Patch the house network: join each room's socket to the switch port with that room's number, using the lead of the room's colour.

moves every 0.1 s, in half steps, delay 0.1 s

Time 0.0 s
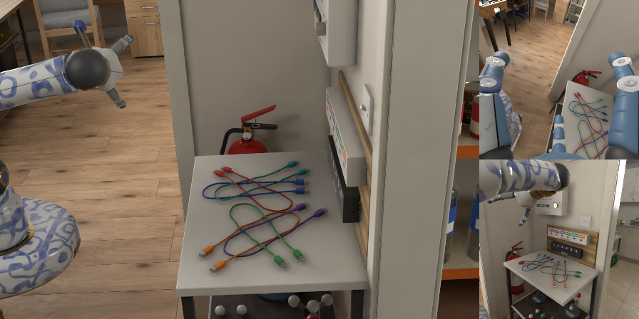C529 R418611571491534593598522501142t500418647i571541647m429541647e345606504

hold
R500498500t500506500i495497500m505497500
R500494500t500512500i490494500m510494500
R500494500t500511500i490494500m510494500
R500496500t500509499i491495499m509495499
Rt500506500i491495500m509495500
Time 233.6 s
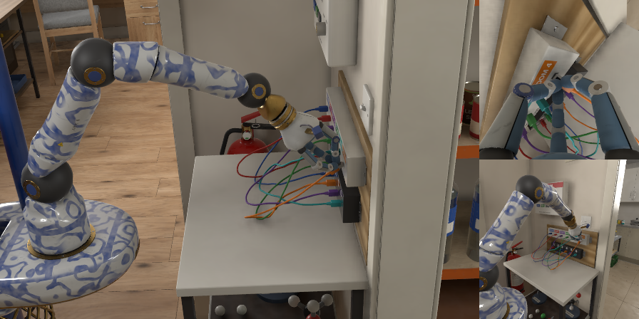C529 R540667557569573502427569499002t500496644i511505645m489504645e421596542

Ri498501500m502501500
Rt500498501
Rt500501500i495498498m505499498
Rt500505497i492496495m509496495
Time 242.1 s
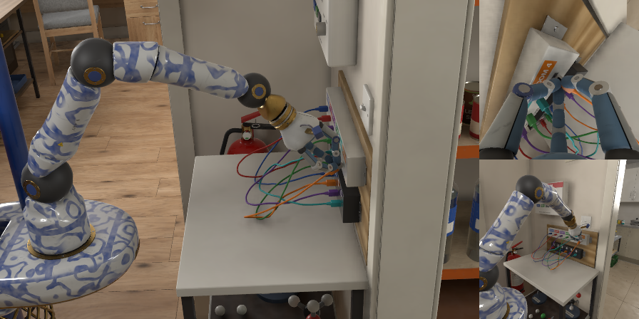C529 R540667557569573502427569499004t500495644i511506645m489505645e421596542

hold
Rt500498501i498501499m502501499
Ri498501500m502501500
hold
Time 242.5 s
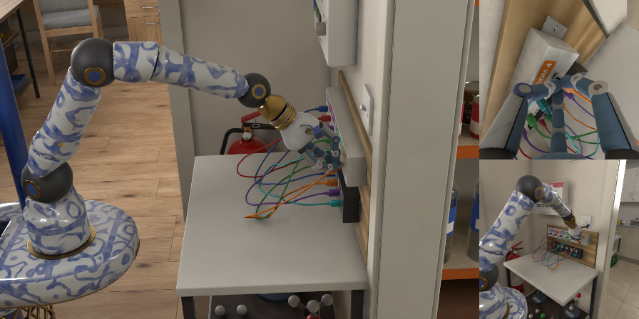C529 R540667557569573502427569499003t500496644i511505645m489504645e421596542

Rt500501500i495498498m505499498
Rt500505498i491495495m509496495
hold
hold
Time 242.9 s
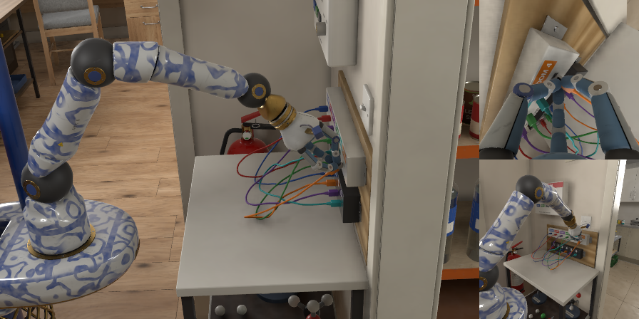C529 R540667557569573502427569499003t500496644i511505645m489505645e421596542

Rt500498501i498500499m502501499
Rt500497501
hold
Rt500500499i497499499m503500499
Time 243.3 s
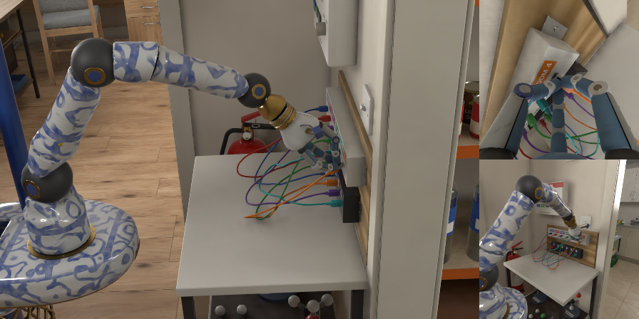C529 R540667557569573502427569499004t500494645i511505645m489505645e421596542

Rt500504498i493497497m507497497
Rt500505497i491496495m509496495
Rt500504498
Rt500501500i494498497m506498497
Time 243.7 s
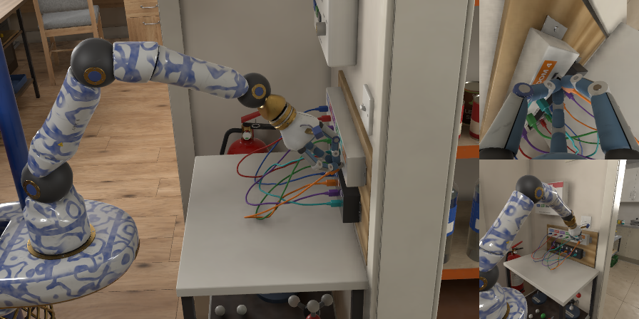C529 R540667557569573502427569499003t500496644i511505645m489504645e421596542

Rt500498502i499501500m502501500
Rt500498501i499501499
hold
Rt500502498i494497497m506498497
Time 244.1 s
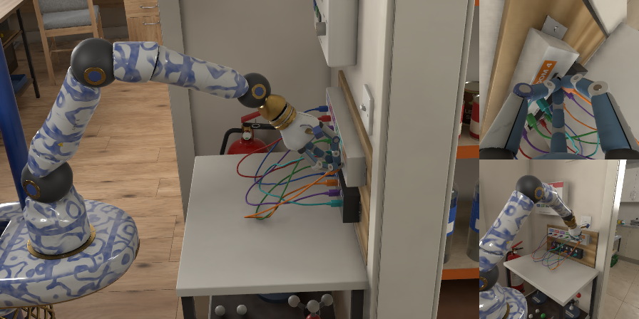C529 R540667557569573502427569499004t500495645i511506645m489505645e421596542

Rt500505497i491496495m509496495
hold
Ri492496496
Rt500498502i499500500m502501500
